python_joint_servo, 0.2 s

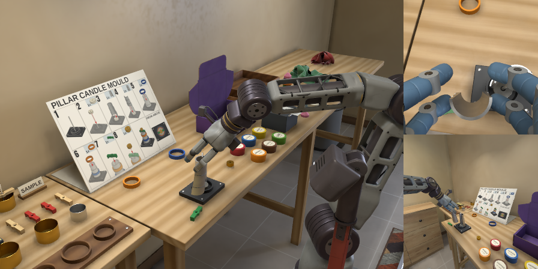R joints -39 -23 118 -21 53 127, 630 184 148, 60 11 -80, 16 -99 -2, 34, tips 18 -25 147, 18 25 147, -18 27 147, -18 -27 148. Torso joints 34. Base. Camera 55 976 695, 52 -74 -43, -82 -58 0
arm.servo_j([-0.674, -0.400, 2.057, -0.365, 0.927, 2.223])
arm.gripper.move(0.034)
arm.move_thumb(0.018, -0.025, 0.147)
arm.move_index(0.018, 0.025, 0.147)
arm.move_middle(-0.018, 0.027, 0.147)
arm.move_ring(-0.018, -0.027, 0.148)
torso.move(0.034)
base.move(0.000, 0.000, 0.000)

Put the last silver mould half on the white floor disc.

arm.servo_j([-0.647, -0.449, 2.081, -0.415, 0.986, 2.319])
arm.move_middle(-0.018, 0.018, 0.145)
arm.move_ring(-0.018, -0.019, 0.145)
